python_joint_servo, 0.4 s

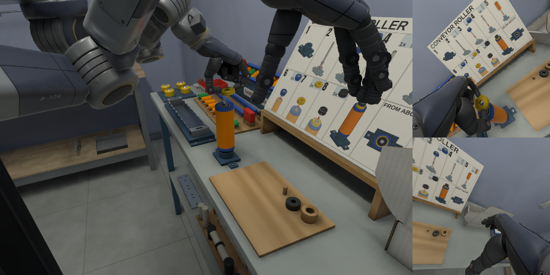R joints -64 82 50 100 -69 -98 -24, 491 -57 307, 0 0 -100, 100 0 0, 96, tips 15 -12 123, 21 106 124, 4 106 125, -13 107 122, -28 104 102. L joints 68 77 -72 129 54 -100 67, 411 259 203, 0 -1 -100, -95 -31 0, 19, tips 17 -23 107, 17 -69 107, 7 -45 63, -10 -42 56, -22 -42 51. Torso joints 601. Base. Camera 379 -351 412, -4 88 -48, 100 1 -7
right.servo_j([-1.124, 1.434, 0.866, 1.746, -1.212, -1.710, -0.417])
right.gripper.move(0.096)
right.move_thumb(0.015, -0.012, 0.123)
right.move_index(0.021, 0.106, 0.124)
right.move_middle(0.004, 0.106, 0.125)
right.move_ring(-0.013, 0.107, 0.122)
right.move_little(-0.028, 0.104, 0.102)
left.servo_j([1.188, 1.336, -1.250, 2.258, 0.945, -1.752, 1.169])
left.gripper.move(0.019)
left.move_thumb(0.017, -0.023, 0.107)
left.move_index(0.017, -0.069, 0.107)
left.move_middle(0.007, -0.045, 0.063)
left.move_ring(-0.010, -0.042, 0.056)
left.move_little(-0.022, -0.042, 0.051)
torso.move(0.601)
base.move(0.000, 0.000, 0.000)

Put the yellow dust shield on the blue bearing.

right.servo_j([-1.123, 1.433, 0.867, 1.745, -1.211, -1.709, -0.418])
left.servo_j([1.245, 1.304, -1.293, 2.277, 0.891, -1.761, 1.192])
left.gripper.move(0.003)
left.move_thumb(0.017, -0.027, 0.105)
left.move_index(0.018, -0.062, 0.105)
left.move_ring(-0.011, -0.042, 0.057)
left.move_little(-0.021, -0.041, 0.052)
